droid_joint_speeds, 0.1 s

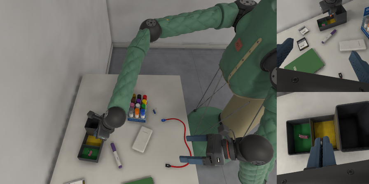R joints 89 -7 -103 65 -119 75 86, 906 301 111, 52 -9 -85, -12 -99 3, 3. L joints 4 27 39 144 61 -94 146, 537 469 296, 85 -25 -46, -46 -77 -43, 110. Torso joints 598. Base. Camera 727 701 917, -4 -63 -78, -100 6 0

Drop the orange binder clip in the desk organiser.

[-0.06, -0.04, -0.05, -0.06, -0.07, -0.01, 0.09, 1.00, 0.00, 0.00, 0.00, 0.00, 0.00, 0.00, 0.00, 0.00, 0.001, 0.000, 0.000, 0.00]
